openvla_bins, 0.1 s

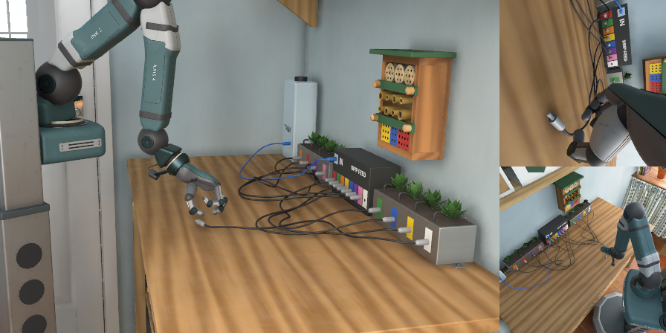R -100 123 1471, 20 93 -30, 92 -7 38, 10, tips 17 29 106, 18 65 108, 6 43 74. Base. Camera 479, 2 -97 -22

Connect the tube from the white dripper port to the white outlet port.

126 131 130 128 128 128 26 128 128 128 128 128 128 128 128 128 128 128 128
